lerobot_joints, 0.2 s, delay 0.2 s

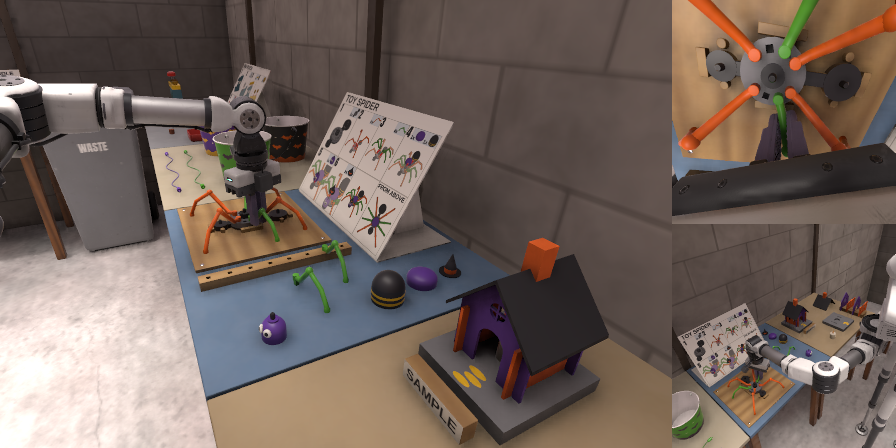R joints -74 100 96 96 81 82 -115, 723 237 41, 2 0 -100, 100 7 2, 9. Torso joints 542. Base. Camera 315 -437 414, 62 64 -45, 72 -69 1
{"j1.pos": -74.2, "j2.pos": 100.0, "j3.pos": 96.0, "j4.pos": 96.0, "j5.pos": 80.9, "j6.pos": 81.8, "j7.pos": -114.5, "grip.pos": 8, "t1.pos": 541.9, "forward.pos": 0.0, "left.pos": 0.0, "turn_left.pos": 0.0}

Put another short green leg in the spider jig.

{"j1.pos": -74.2, "j2.pos": 100.1, "j3.pos": 96.1, "j4.pos": 96.1, "j5.pos": 81.0, "j6.pos": 81.8, "j7.pos": -114.6, "grip.pos": 22, "t1.pos": 541.8, "forward.pos": 0.0, "left.pos": 0.2, "turn_left.pos": 0.0}
